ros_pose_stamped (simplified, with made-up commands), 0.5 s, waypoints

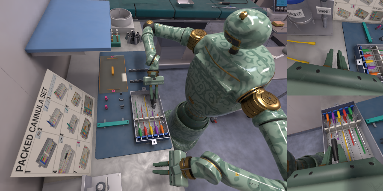R 428 -49 78, 15 69 -70, 98 -21 0, 18. L 576 299 124, 63 -30 -71, -44 -90 -1, 14. Base. Camera 698 327 727, -27 -51 -82, -93 36 9
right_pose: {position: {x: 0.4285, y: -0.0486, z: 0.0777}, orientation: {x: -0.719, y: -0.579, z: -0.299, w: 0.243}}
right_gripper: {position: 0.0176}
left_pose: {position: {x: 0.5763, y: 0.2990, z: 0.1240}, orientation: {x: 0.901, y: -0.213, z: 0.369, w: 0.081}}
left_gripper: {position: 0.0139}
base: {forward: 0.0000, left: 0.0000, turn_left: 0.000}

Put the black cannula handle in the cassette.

right_pose: {position: {x: 0.4271, y: -0.0476, z: 0.0711}, orientation: {x: -0.719, y: -0.580, z: -0.298, w: 0.241}}
right_gripper: {position: 0.0000}
left_pose: {position: {x: 0.5765, y: 0.2989, z: 0.1241}, orientation: {x: 0.901, y: -0.213, z: 0.369, w: 0.081}}
base: {forward: -0.0001, left: 0.0000, turn_left: 0.000}
